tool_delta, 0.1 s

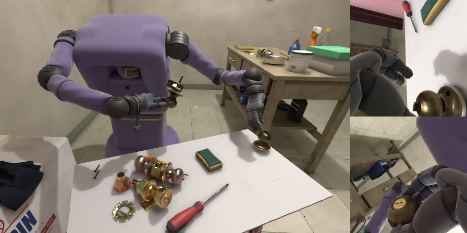R -18 280 615, 98 -7 17, -15 28 95, 40, tips 16 12 106, 26 67 106, 7 67 106. L 332 356 587, 43 83 -35, 56 6 82, 66, tips 17 0 105, 26 -81 107, 7 -81 107. Camera 461, 1 48 87, 100 -1 0

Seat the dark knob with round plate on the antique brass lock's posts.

R500500500500500500485t507547480i500468486m500481495 L500500534500500500500t500500500i500499500m500499500
